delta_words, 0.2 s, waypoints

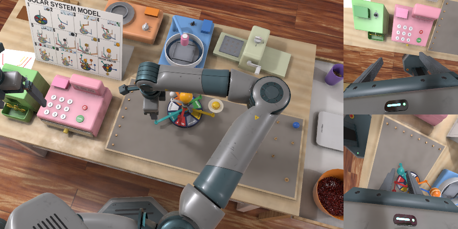R -71 1009 420, 0 100 0, 2 0 100, 40. L -495 873 391, 0 100 0, 100 0 4, 128. Base. Camera 1177, -1 93 37, 100 1 0

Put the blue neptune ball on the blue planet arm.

R right 16 up 43 cw 1 L right 0 B500500500
